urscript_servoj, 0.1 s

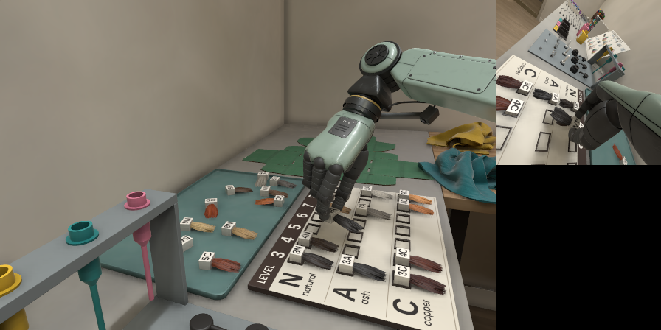R joints -10 5 93 38 -97 -101, 458 194 881, 14 6 -99, -39 92 0, 11, tips 19 35 148, 21 77 150, 8 54 75, -14 52 68. Torso joints 788. Base. Camera -6 514 1149, 89 -32 -32, -35 -94 -3
servoj([-0.1775, 0.0889, 1.6221, 0.6687, -1.6923, -1.7544])
rq_move(231)
set_thumb([0.019, 0.035, 0.148])
set_index([0.021, 0.077, 0.150])
set_middle([0.008, 0.054, 0.075])
set_ring([-0.014, 0.052, 0.068])
set_torso([0.788])
set_base([0.000, 0.000, 0.0000])

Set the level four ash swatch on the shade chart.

servoj([-0.1787, 0.0896, 1.6141, 0.6628, -1.7819, -1.8721])
rq_move(255)
set_thumb([0.021, 0.051, 0.144])
set_index([0.023, 0.063, 0.146])
set_middle([0.008, 0.053, 0.076])
set_ring([-0.014, 0.051, 0.068])
set_base([0.000, 0.000, 0.0005])
